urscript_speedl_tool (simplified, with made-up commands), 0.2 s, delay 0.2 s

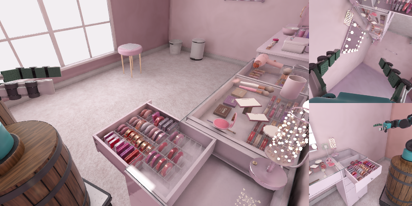R -190 148 293, 92 12 38, -39 21 90, 116. Camera 503, -1 58 81, 100 1 0

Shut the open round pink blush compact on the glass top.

speedl(in_tool([0.023, 0.018, 0.178, -0.36, 0.24, -1.10]), a=5)
rq_move(0)
